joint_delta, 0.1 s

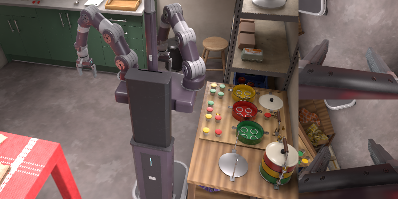R joints -41 36 9 110 0 24 40, 345 56 260, 0 0 -100, 0 100 0, 94. L joints 72 26 23 107 0 24 -71, 173 529 266, 0 0 -100, 0 100 0, 94. Torso joints 879. Base. Camera -1183 -337 1396, 71 23 -67, 27 -96 -5

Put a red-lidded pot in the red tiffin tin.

R506497506510500487487500 B500500500
